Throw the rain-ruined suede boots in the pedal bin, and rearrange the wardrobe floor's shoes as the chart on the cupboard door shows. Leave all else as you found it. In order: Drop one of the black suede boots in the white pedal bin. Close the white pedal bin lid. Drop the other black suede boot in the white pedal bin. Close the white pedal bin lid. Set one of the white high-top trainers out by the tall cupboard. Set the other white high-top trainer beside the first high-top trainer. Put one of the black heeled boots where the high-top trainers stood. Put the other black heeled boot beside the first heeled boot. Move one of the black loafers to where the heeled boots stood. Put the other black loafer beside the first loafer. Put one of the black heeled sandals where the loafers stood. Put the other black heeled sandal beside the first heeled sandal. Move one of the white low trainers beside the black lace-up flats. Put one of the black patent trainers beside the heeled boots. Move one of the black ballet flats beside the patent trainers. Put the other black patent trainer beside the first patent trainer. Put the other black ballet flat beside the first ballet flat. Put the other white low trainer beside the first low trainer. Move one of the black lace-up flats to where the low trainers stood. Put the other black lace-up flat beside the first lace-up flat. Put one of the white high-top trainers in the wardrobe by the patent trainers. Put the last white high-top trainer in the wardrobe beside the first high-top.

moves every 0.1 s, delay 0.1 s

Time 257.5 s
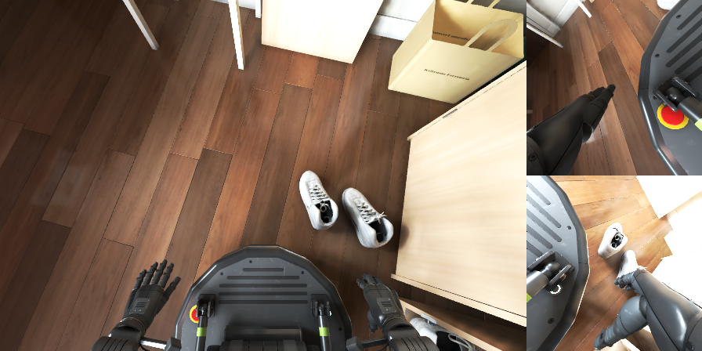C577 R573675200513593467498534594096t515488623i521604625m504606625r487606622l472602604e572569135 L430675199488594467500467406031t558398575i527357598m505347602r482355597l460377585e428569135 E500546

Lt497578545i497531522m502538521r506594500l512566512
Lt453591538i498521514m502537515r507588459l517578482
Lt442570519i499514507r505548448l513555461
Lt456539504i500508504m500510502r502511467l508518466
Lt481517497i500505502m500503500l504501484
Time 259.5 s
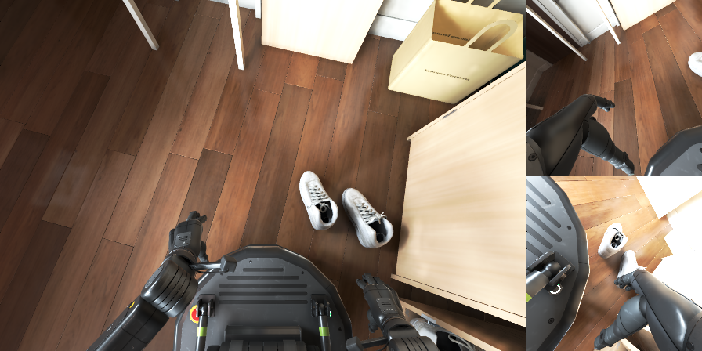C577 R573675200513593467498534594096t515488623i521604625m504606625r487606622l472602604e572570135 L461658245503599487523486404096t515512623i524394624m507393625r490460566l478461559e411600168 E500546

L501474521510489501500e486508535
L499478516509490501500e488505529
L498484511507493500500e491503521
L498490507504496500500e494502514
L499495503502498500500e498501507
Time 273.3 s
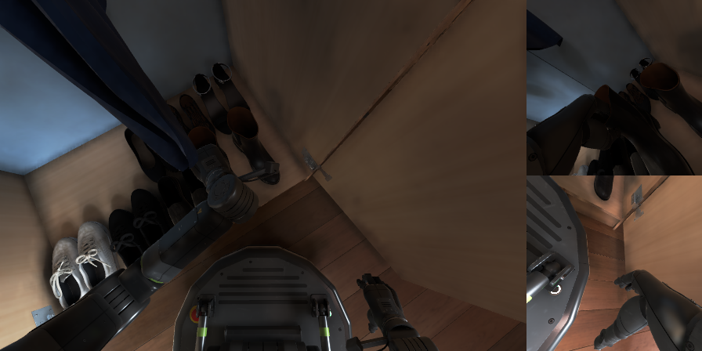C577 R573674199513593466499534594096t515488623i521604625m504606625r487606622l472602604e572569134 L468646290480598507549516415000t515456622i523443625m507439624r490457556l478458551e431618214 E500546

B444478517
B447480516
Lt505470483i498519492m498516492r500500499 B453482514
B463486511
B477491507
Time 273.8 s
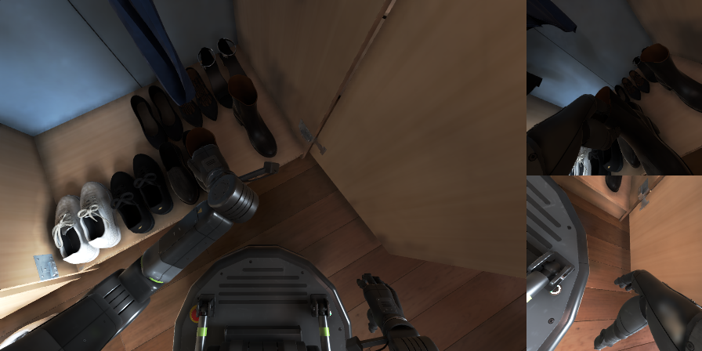C576 R573675200513593467498534594096t515488623i521604625m504606625r487606622l472602604e572570135 L468646291480598507549517415000t515455622i524442625m507439624r490457556l478458551e431618215 E500546

B490496503
Li494516492m498516491
hold
hold
Lt506469482i497518491
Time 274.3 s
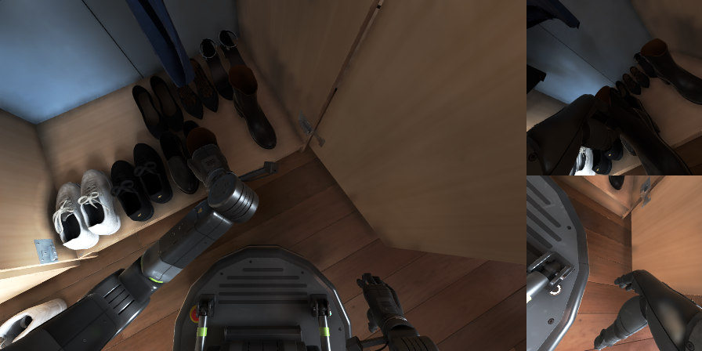C577 R573675200513593466498534594096t515488623i521604625m504606625r487606622l472602604e572570135 L468646290480598507549516415000t515456623i523442625m506439624r490457556l478458550e431618215 E500546

hold
hold
hold
L493498498
L476498495499500501500e486498489
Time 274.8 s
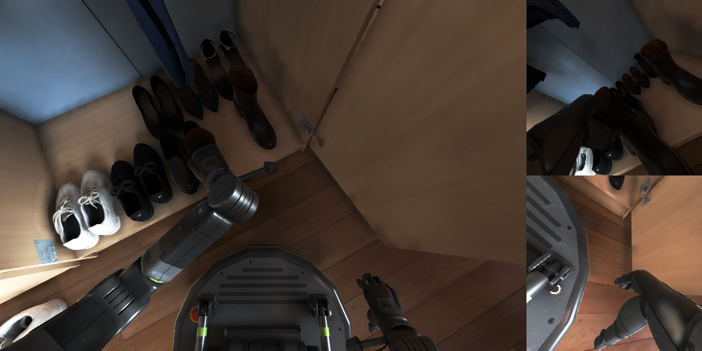C577 R573675200513593466498534594096t515488623i521604625m504606625r487606622l472602604e572570135 L468646290480598507549516415000t515456623i523442625m505439624r490457556l478458550e430618214 E500546

L455498492497500503500e474495479
L436493488497500505500e463490471
L427485485498502507500e456484467
L428477485499504509500t505470482m500515492e454479467
L437471488501505510500e458476472
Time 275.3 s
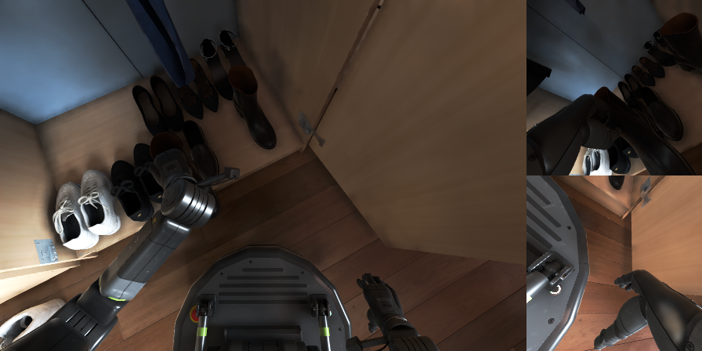C577 R573675200513593466499534594096t515488623i521604625m504606625r487606622l472602604e572570135 L442644285474597503547516413000t515456623i523442625m505439624r490457556l478458550e415614203 E500546

L451469491502506510500e466477478
L469476494501505508500e477484486
L485486497t504470483e489492493
L496494499
hold
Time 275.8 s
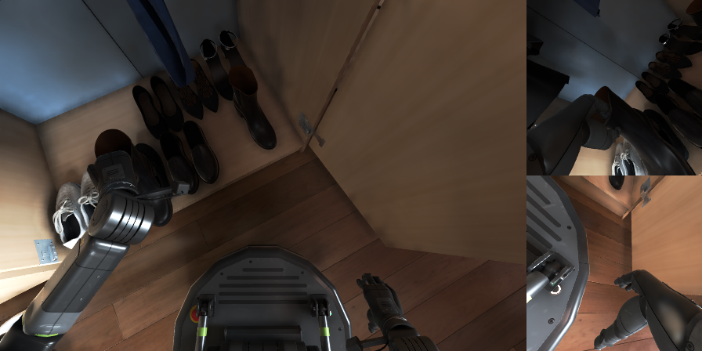C577 R573675200513593466499534594096t515488623i521604625m504606625r487606622l472602604e572570135 L420632281462592507537522410000t515456622i523442625m507439624r490457556l478458550e400604193 E500546

hold
hold
hold
L499499499
L496500499501501500500e502500492
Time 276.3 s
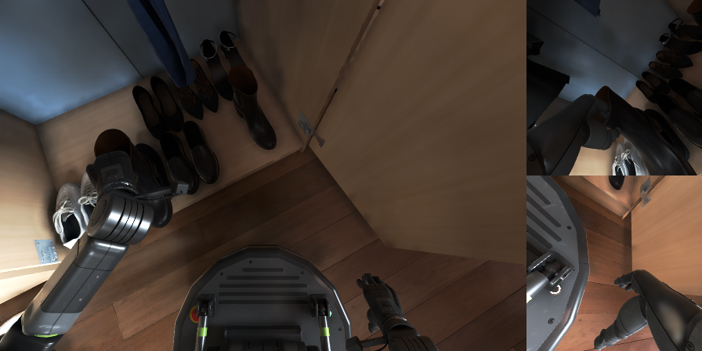C577 R573675200513593466499534594096t515488623i521604625m504606625r487606622l472602604e572570135 L419632281462592507538522410000t515456622i523442625m507439624r490457556l478458550e400604193 E500546

L493502498e505500486
L492504497501501499500e508500482
L489505497502502498500e510499477
L486505496502502498500e514499473
L484504494502502498500e518500471
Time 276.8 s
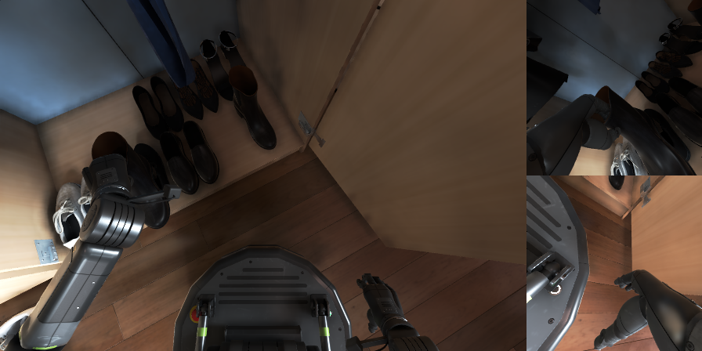C577 R573675200513593466499534594096t515488623i521604625m504606625r487606622l472602604e572570135 L415635280464593509536523410000t515456622i523442625m507438624r490457556l478458550e403604185 E500546

L482503492502503498500e523500469
L479502491502503497500e527500469
L475499489502503497500e530499472
L473497487502503497500t505471484m498517491e530499475
L470495484502503497500e529498479
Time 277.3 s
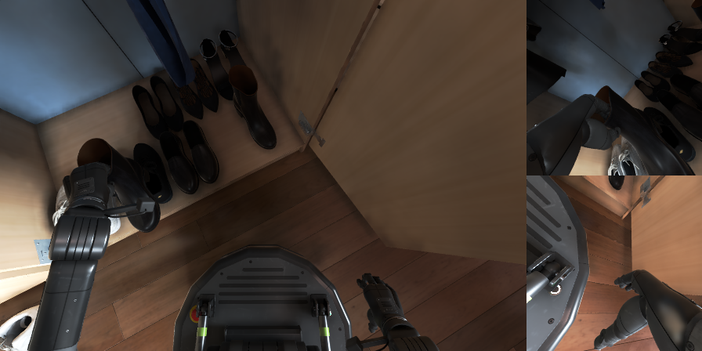C577 R573675200513593466499534594096t515488623i521604625m504606625r487606622l472602604e572570135 L405637276470595513533523408000t515456622i523442625m507438624r490457556l478458550e415603170 E500546

L469491483503502497500e524498483
L467488482503501498500e518497487
L467486481502501498500e512497491
L468483480502500497500e507496492
L468481478502500497500e503495493
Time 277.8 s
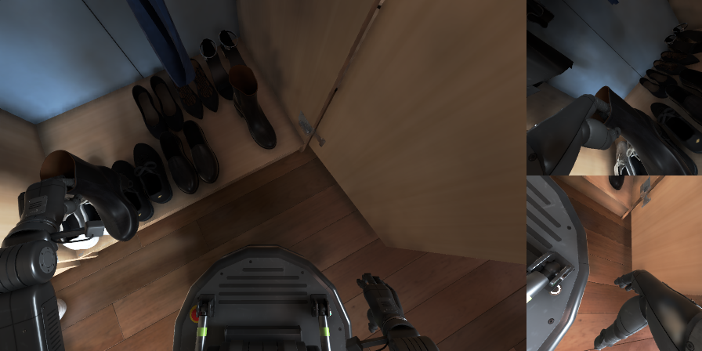C577 R573675200513593467499534594096t515488623i521604625m504606625r487606622l472602604e572570135 L388634268476596518531525408000t515456623i523442625m506439624r490457556l478458550e426602162 E500546

L468479477502499498500e500494493
L469477477502498498500e496493494
L472477477501498498500e494493494
L476477479501498498500e493493494
L480480482501498498500e493492494
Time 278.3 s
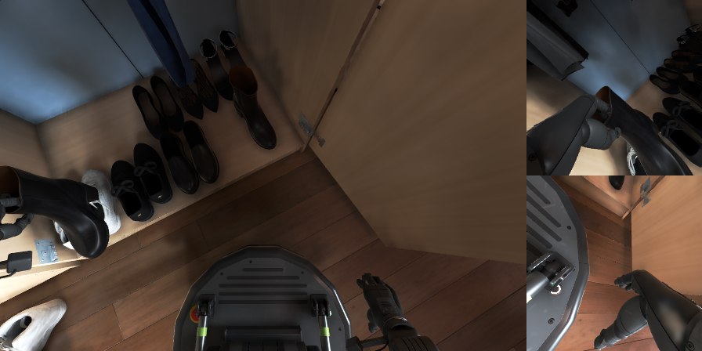C577 R573675200513593467499534594096t515488623i521604625m504606625r487606622l472602604e572570135 L372623255481596520534525409000t515456623i523442625m506439624r490457556l478458550e425599158 E500546

L484483485501498499500e494493495
L488485488e495494496
L492490492501499499500e497496497
L496494496
L500497499
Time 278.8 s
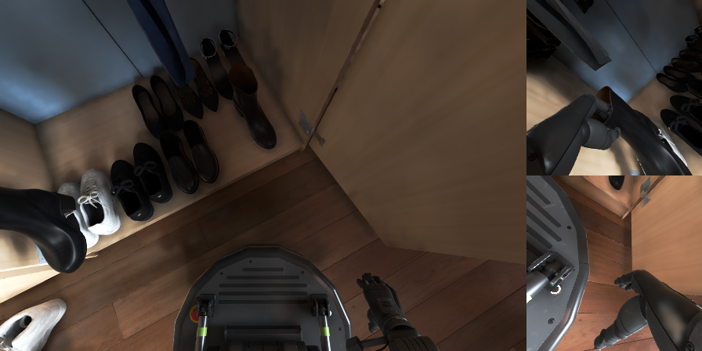C577 R573674200513593467499534594096t515488623i521604625m504606625r487606622l472602604e572569135 L364616248483596521537526411000t515456623i523442625m506439624r490457556l478458550e423595155 E500546

hold
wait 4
L501497500
hold
hold
hold
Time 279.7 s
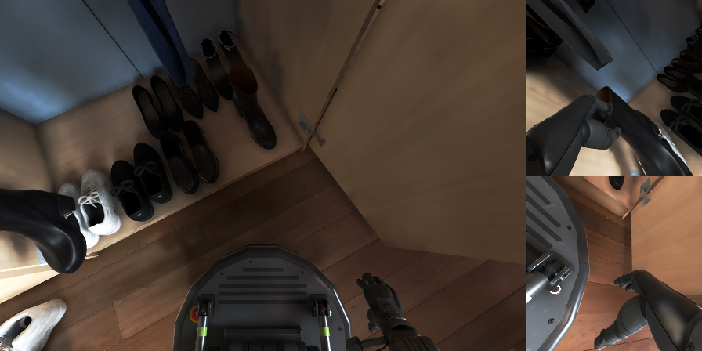C577 R573675200513593467499534594096t515488623i521604625m504606625r487606622l472602604e572570135 L364616248483596521537526411000t515456623i523442625m506439624r490457556l478458550e423595155 E500546

B503502501
B511507503
L500498501 B522515506
B533523510
B542530512
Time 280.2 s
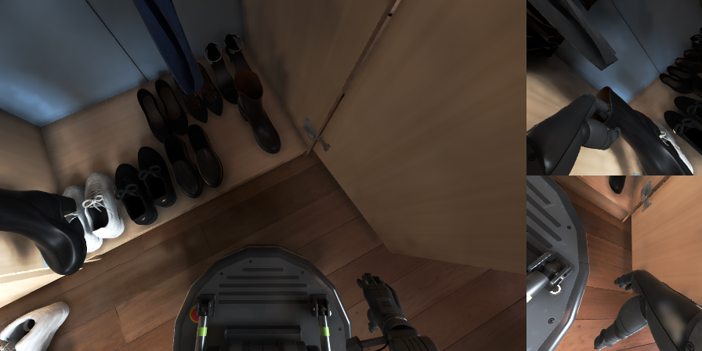C576 R573675201513593467498534594096t515488623i521604625m504606625r487606622l472602604e573570134 L363615248483596521537526411000t515456623i523442625m506439624r490457556l478458550e423595154 E500546

Lt505472485 B548534514
B550536515
B550536515
B546533513
B541529512
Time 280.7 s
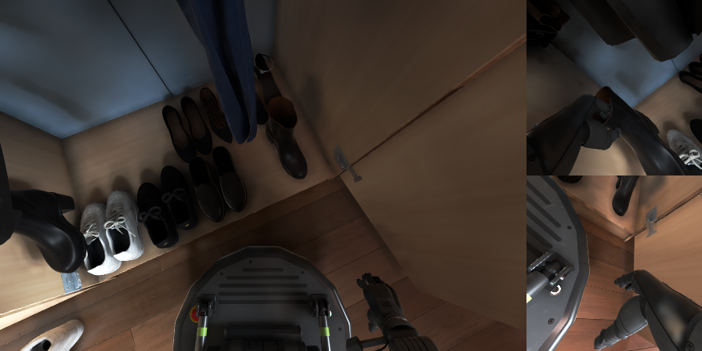C577 R574674200513593466499534594096t515488623i521604625m504606625r487606622l472602604e573569135 L364616248483596521537526411000t515456623i523442625m506439624r490457556l478458550e423595154 E500546

B532523510
B521515507
B510507503
hold
hold
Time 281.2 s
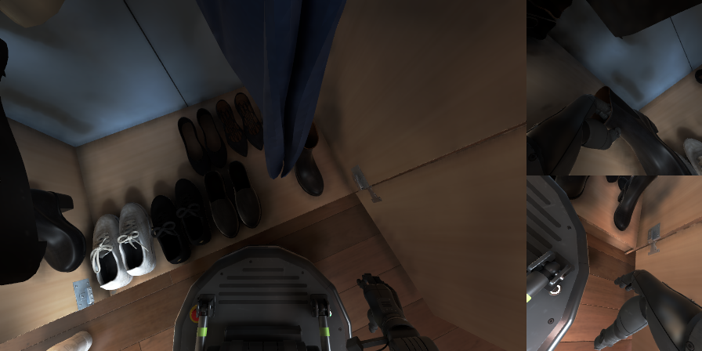C577 R574674199513593466499534594096t515488623i521604625m504606625r487606622l472602604e573569135 L364616247483596521537526411000t515456623i523442625m506439624r490457556l478458550e423595154 E500546

hold
hold
hold
hold
hold
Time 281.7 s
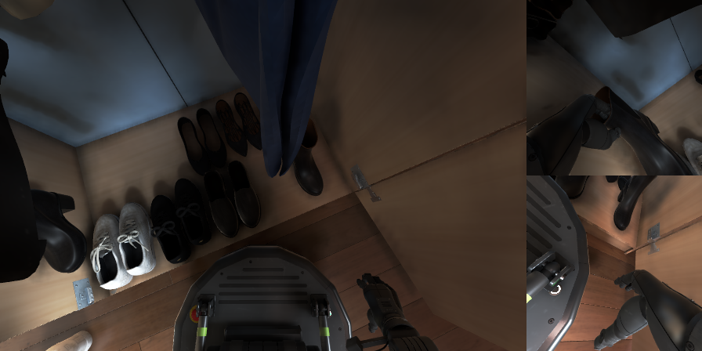C577 R573675200513593467499534594096t515488623i521604625m504606625r487606622l472602604e572570135 L364616248483596521537526411000t515456623i523442625m506439624r490457556l478458550e423595155 E500546

L497502509
L493507518500500499500
L490512527500500498500
L487513532500500498500
L485514539499500499500
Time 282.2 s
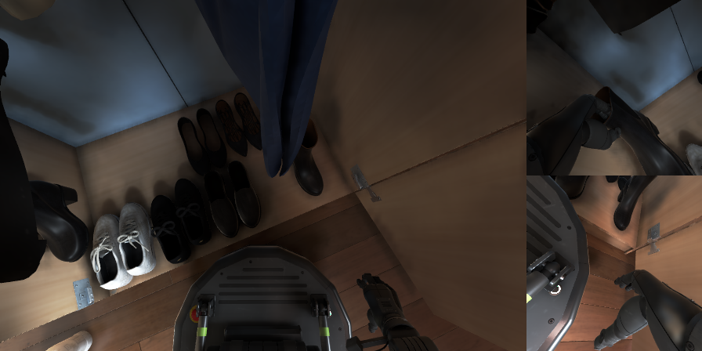C577 R573675200513593467499534594096t515488623i521604625m504606625r487606622l472602604e572570135 L360620256485597520538524411000t515456623i523442625m506439624r490457556l478458550e418598160 E500546

L483513543
L481511546498499501500e476510544
L480508546498499501500e476508546
L480506545497499502500
L481507543497499503500
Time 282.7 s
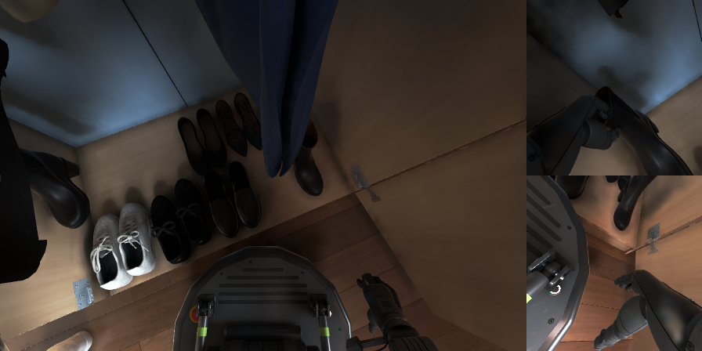C577 R573674200513593466499534594096t515488623i521604625m504606625r487606622l472602604e572569135 L350628279486598516539520410000t515456623i523442625m506439624r490457556l478458550e404603181 E500546

L482509539498499504500
L484516534498500503500
L488526529498500502500
L492533524
L496539519500501502500
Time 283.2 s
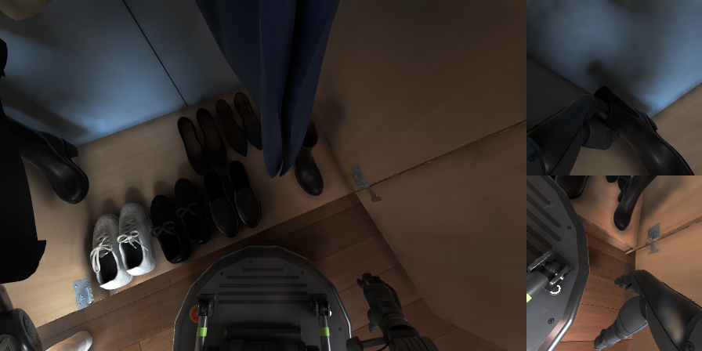C577 R574674200513593466499534594096t515488623i521604625m504606625r487606622l472602604e573569135 L341639298482598510539517409000t515456623i523442625m506439624r490457556l478458550e396602201 E500546

L498540515
L499540511501501501500
L500536507
L502531503t503472485i497519491m499516491
L503525500
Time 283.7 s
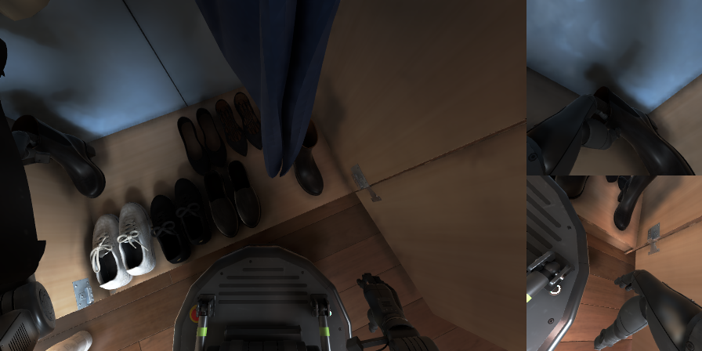C577 R574674199513593466499534594096t515488623i521604625m504606625r487606622l472602604e573569135 L340660304481598510537517409000t515456623i523442625m506439624r490457556l478458550e398604211 E500546

L503519498
L504514496t503469484i493514494
L505508496
L505505495t504475488i495510495m500512493
L502501497t502493497i501506498m500504498
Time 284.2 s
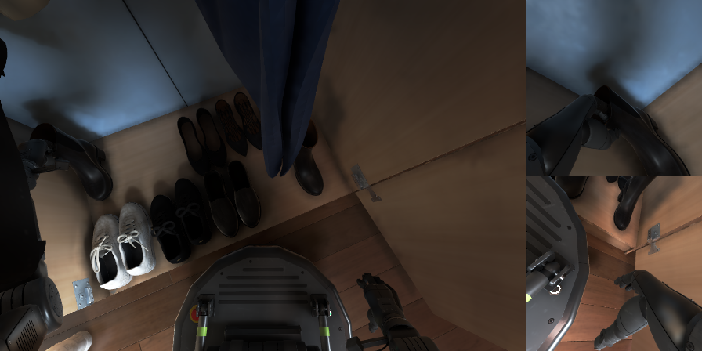C577 R574674200513593466499534594096t515488623i521604625m504606625r487606622l472602604e573569135 L341670303480597511537518409001t513457623i523443625m505439624r490457556l478458550e400605213 E500546

Lt501502500i505502499m500499500
Lt501503500i503501499m500499500
Lt500502500i501499499m500498500
L502500499t500502500i501499499m500497500
Lt500507501i501495500m500494501r500501502l500501501
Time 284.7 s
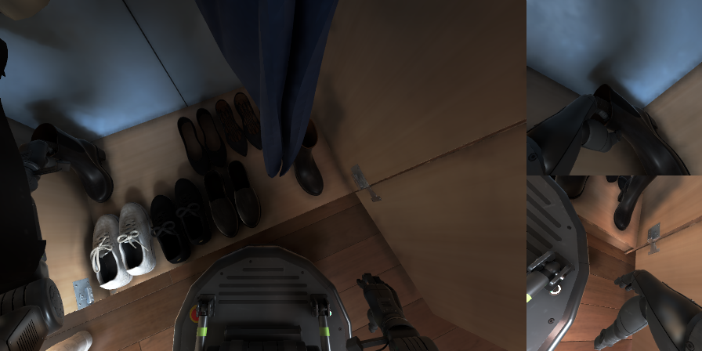C577 R573674200513593466499534594096t515488623i521604625m504606625r487606622l472602604e572569135 L341670303480597511537518409007t514461623i527442624m506437624r490457556l478458550e400606213 E500546

Lt501515501i501489501m500487501l501503503
Lt501519501i498481501m500484501r500501506l500501504
Li495480500m500489500r500501506l500501503
Li495484499m500496500r500501510l501500506
Li496497500m500501500r500501510
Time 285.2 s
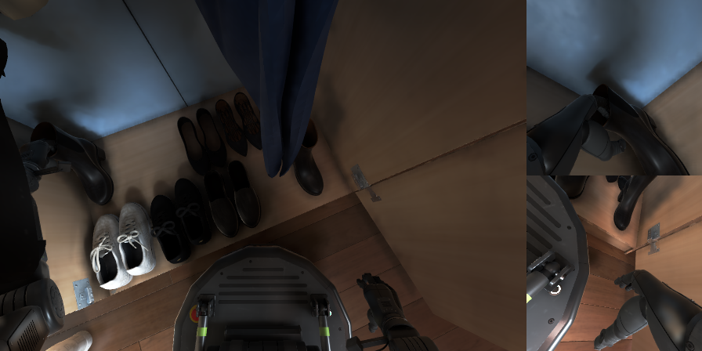C577 R573674200513593466499534594096t515488623i521604625m504606625r487606622l472602604e572569135 L342670302480597511537518409045t515480625i525421625m506420625r490459562l478460554e401606213 E500546

L500497500i499504501m500503501
L500491500i500507501m500503500r499500504
L500484500r499500503l500500501e501500497
L500474500r500501500e500499495
L500467499r501501497e497498492
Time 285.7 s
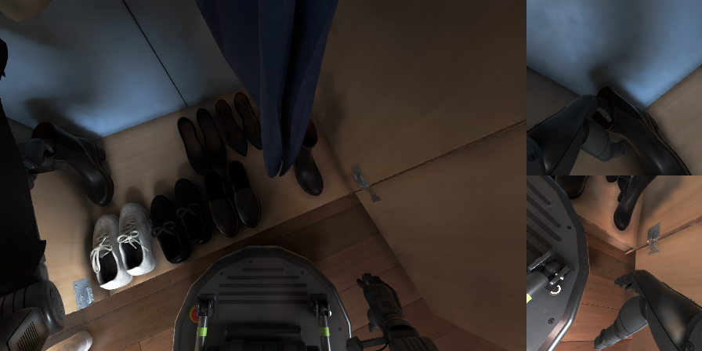C577 R573675200513593466499534594096t515488623i521604625m504606625r487606622l472602604e572569135 L342667303480597511537518409044t515482625i523424625m506424625r489460572l479461559e401606212 E500546

L500462499e494497491
L500461500e494497493
L500464500r500499497
L500471500
L501482500
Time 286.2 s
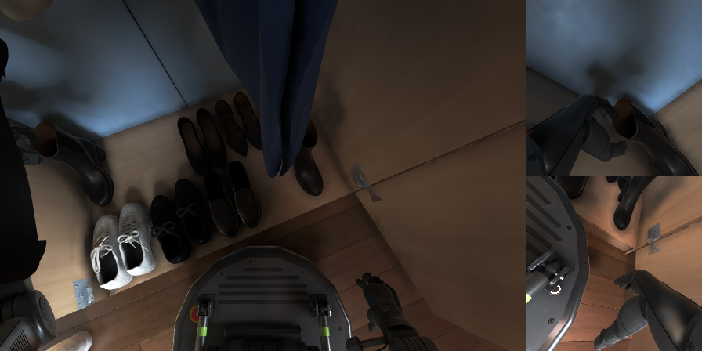C577 R573675200513593466499534594096t515488623i521604625m504606625r487606622l472602604e572569135 L342648302480597511537518409043t515482625i523424625m506424625r490460567l479461560e399605208 E500546

hold
hold
hold
L501499498
L505500492
L511502482500501500500
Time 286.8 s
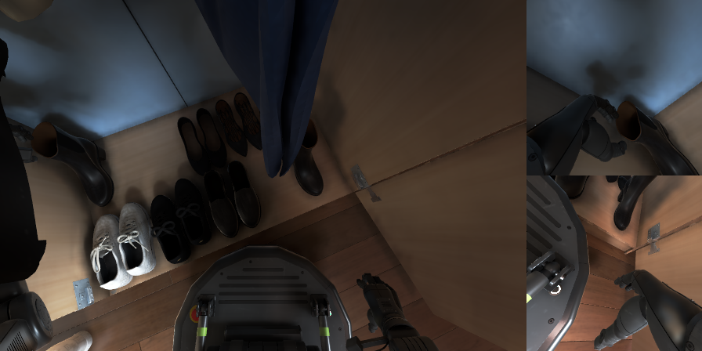C577 R573674200513593466499534594096t515488623i521604625m504606625r487606622l472602604e572569135 L342646302480597511537518409043t515482625i523424625m506424625r490460566l479461560e398604207 E500546

L517503471
L520501464
L518499464
L513497471500500501500
L508497483
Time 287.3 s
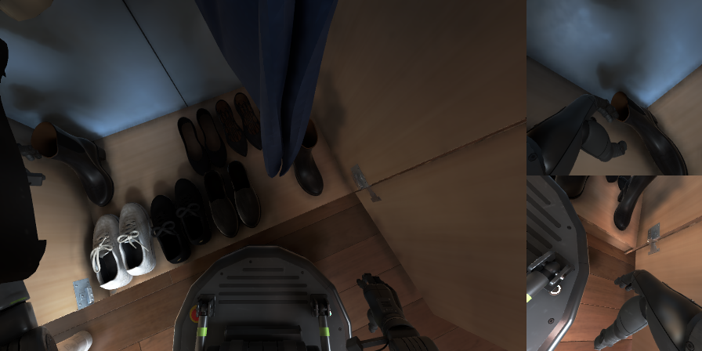C577 R573675200513593466499534594096t515488623i521604625m504606625r487606622l472602604e572569135 L350647288480597511536518409043t515482625i523424625m506424625r490460566l479461560e404606191 E500546

L504498494
L501499499
hold
hold
hold
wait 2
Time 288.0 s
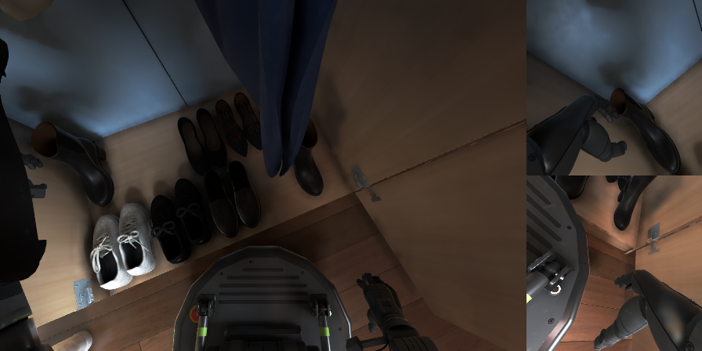C577 R573675200513593466499534594096t515488623i521604625m504606625r487606622l472602604e572569135 L352646283480597511536518409043t515482625i523424625m506424625r490460566l479461560e406606187 E500546

L500498499
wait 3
L501500500
L506504501499500499500e500500500
L518513502497499497500e503502500
L532523503495498496500e507504501
L547532504493497495500e512507502
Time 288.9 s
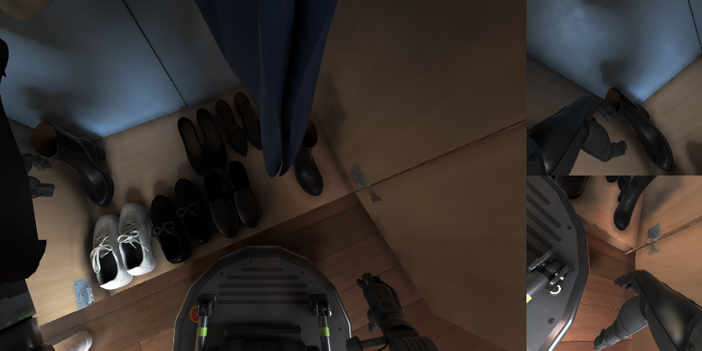C577 R573674200513593466499534594096t515488623i521604625m504606625r487606622l472602604e572569135 L357650284482598508538514408043t515482625i523424625m506424625r490460566l479461560e406606187 E500546

L558535505492497495500e515509503
L566535504493496495500e517510503
L569531504495496496500e518509503
L571526504496496497500e518508503
L567519504498496498500e517507504
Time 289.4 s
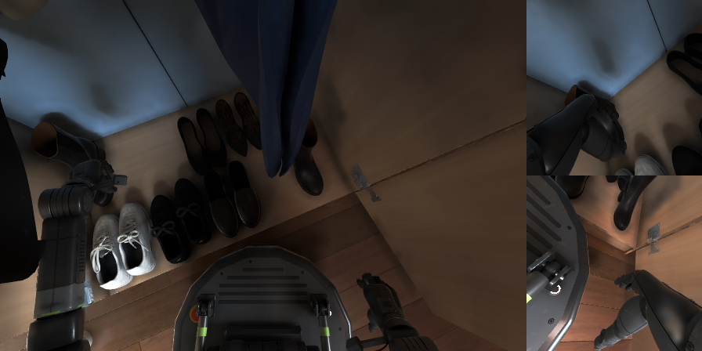C577 R573674200513593466499534594096t515488623i521604625m504606625r487606622l472602604e572569135 L390669285490599495544500410043t515482625i523424625m506424625r490460566l479461560e414611188 E500546

L558512503501496498500e515506503
L547506503e512505502
L531502502502499499500e508503502
L516501501e503501501
hold
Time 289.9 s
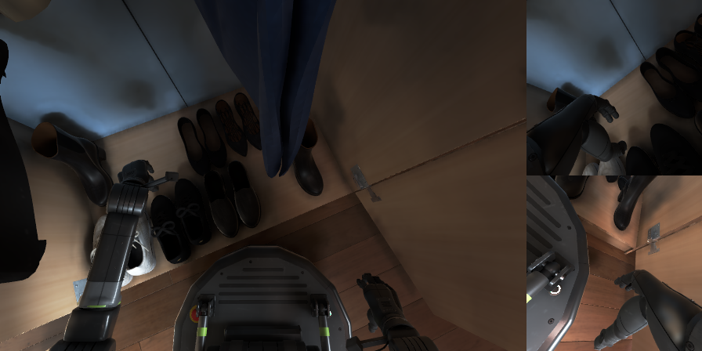C577 R573675200513593467498534594096t515488623i521604625m504606625r487606622l472602604e572570135 L414674287493600496548500413043t515482625i523424625m506424625r490460566l479461560e422614190 E500546

hold
hold
hold
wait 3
L501499499500499500500
L507497497500498501500e501500500
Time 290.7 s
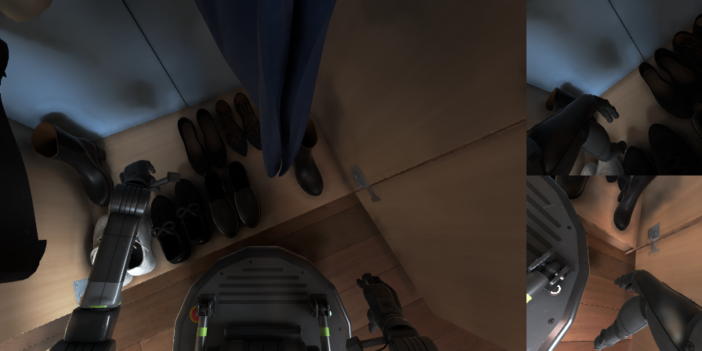C577 R573675200513593466498534594096t515488623i521604625m504606625r487606622l472602604e572570135 L415674287493600496548500413043t515482625i523424625m506424625r490460566l479461560e421614190 E500546

L519493494500496501500e502501499
L530488490501492502500e505501497
L540481486503488502500e507501496
L545472483506485502500e508501496
L544466480510483502500e509501495
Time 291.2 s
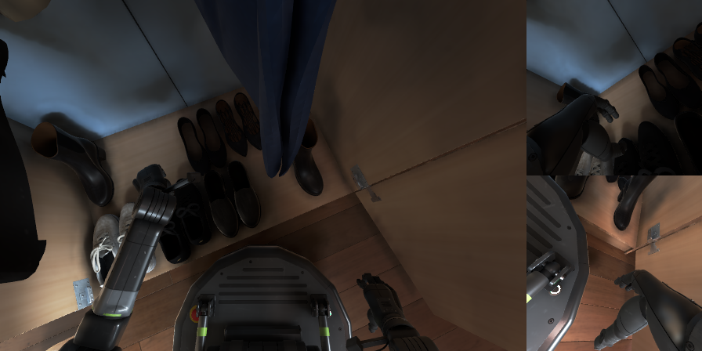C577 R573675200513593466498534594096t515488623i521604625m504606625r487606622l472602604e572569135 L429668282491600498560504420043t515482625i523424625m506424625r490460566l479461560e423614188 E500546

L540461479513481501500e509501494
L532461479515481499500e507500495
L523467482513484498500e506500496
L515477487509489498500e504500498
L507487494505494499500e502500499
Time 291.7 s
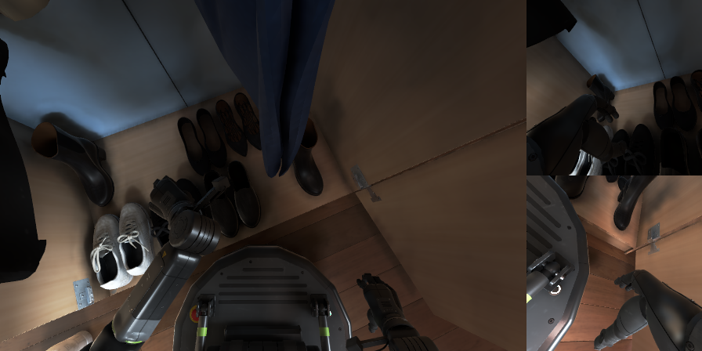C577 R573675200513593467498534594096t515488623i521604625m504606625r487606622l472602604e572570135 L446649273489598518582520446043t515482625i523424625m506424625r490460566l479461560e427614185 E500546

hold
L500499500
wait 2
L500500500 B500499497
B502497487
B505493473
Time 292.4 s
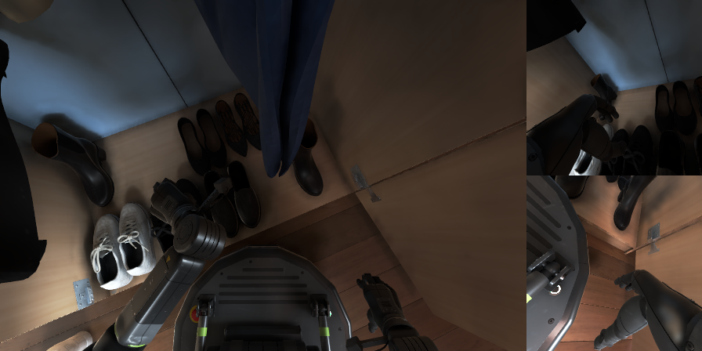C577 R573675200513593467499534594096t515488623i521604625m504606625r487606622l472602604e572570135 L447647272488597520584521449043t515482625i523424625m506424625r490460566l479461560e428614185 E500546

B508490458
B509487447
B510484438
B512482430
B513481425
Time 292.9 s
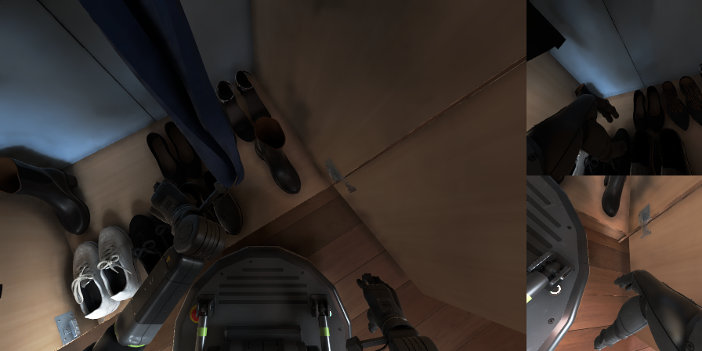C577 R573675200513593466499534594096t515488623i521604625m504606625r487606622l472602604e572570135 L447648272488597520584521449043t515482625i523424625m506424625r490460566l479461560e428614185 E500546

B512482425
B512482427
B511483432
B510485440
B508488451
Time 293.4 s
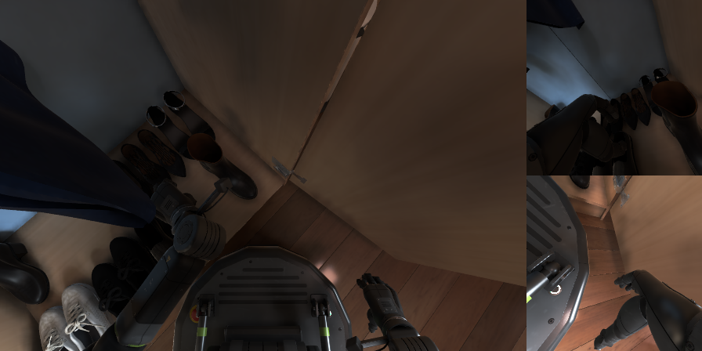C577 R573675200513593466498534594096t515488623i521604625m504606625r487606622l472602604e572570135 L447647272488597520584521449043t515482625i523424625m506424625r490460566l479461560e428614185 E500546

B507490462
B504494476
hold
hold
hold
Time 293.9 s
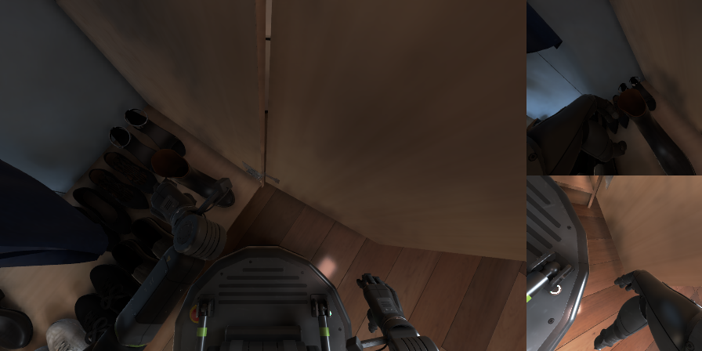C577 R573675200513593466498534594096t515488623i521604625m504606625r487606622l472602604e572570135 L447647272488597520584521449043t515482625i523424625m506424625r490460566l479461560e428614185 E500546

hold
hold
L498499510500498499500
L497498520500497498500
L497501525500497498500
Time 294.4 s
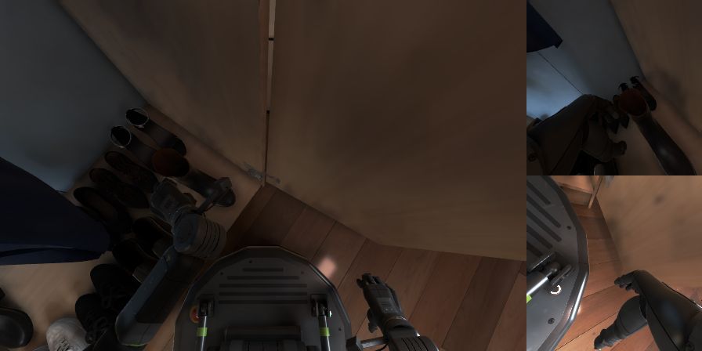C577 R573675200513593467498534594096t515488623i521604625m504606625r487606622l472602604e572570135 L447648274489597520584520450043t515482625i523424625m506424625r490460566l479461560e429615186 E500546

L498505525500497499500
L498507525501497499500
L498507524501497498500e505504521
L499509520e502503519
L501511515500499499500e498502516
